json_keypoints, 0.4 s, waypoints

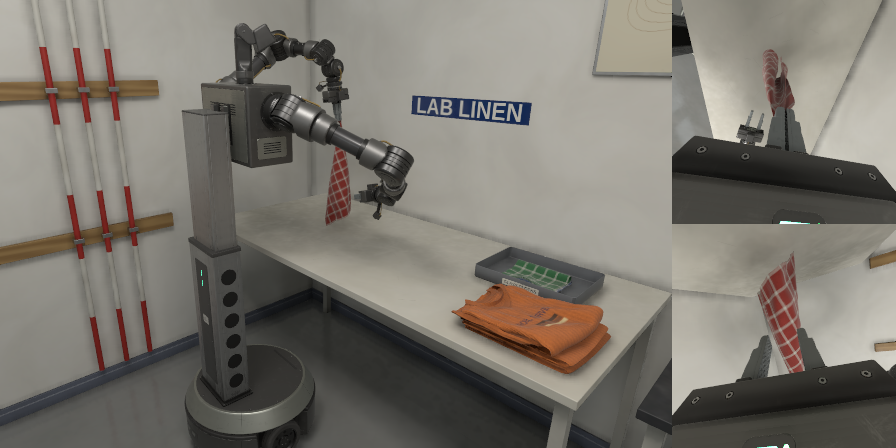R 472 -174 224, 18 95 -27, -98 18 0, 37. L 518 38 522, 11 -7 -99, 99 0 11, 1. Base. Camera -796 -1552 736, 60 73 -32, 77 -63 1
{"right": {"points": [451.4, -287.4, 256.4, 500.4, -179.0, 223.6, 444.6, -168.7, 223.6]}, "left": {"points": [505.4, 46.2, 641.2, 528.8, 37.6, 523.3, 507.5, 37.7, 521.1]}, "base": [0.0, 0.0, 0.000]}

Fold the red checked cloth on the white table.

{"right": {"points": [451.1, -287.6, 256.2, 500.1, -179.2, 223.4, 444.2, -168.9, 223.4]}, "left": {"points": [505.4, 46.3, 641.3, 528.0, 37.7, 523.4, 508.1, 37.7, 521.2]}}
